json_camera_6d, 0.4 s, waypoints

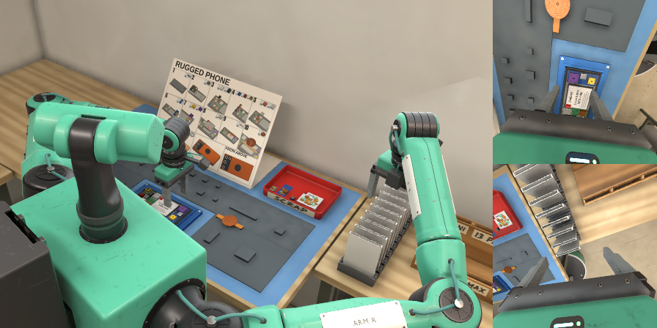R 340 95 1170, -5 80 60, 72 44 -54, 110. L -198 90 1425, -5 80 60, -56 48 -68, 60. Base. Camera 996, 5 -80 -60
{"right": {"position": [0.340, 0.095, 1.170], "rotation": [0.698, -0.401, 0.594, 0.715, 0.443, -0.541], "gripper": 0.110}, "left": {"position": [-0.198, 0.090, 1.425], "rotation": [0.830, 0.363, -0.424, -0.556, 0.475, -0.682], "gripper": 0.060}, "base": [0.000, 0.000, 0.000]}

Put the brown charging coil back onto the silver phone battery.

{"right": {"position": [0.341, 0.095, 1.170], "rotation": [0.698, -0.400, 0.594, 0.715, 0.443, -0.541], "gripper": 0.110}, "left": {"position": [-0.048, 0.129, 1.411], "rotation": [0.830, 0.365, -0.423, -0.556, 0.477, -0.680], "gripper": 0.054}, "base": [0.000, 0.000, 0.000]}
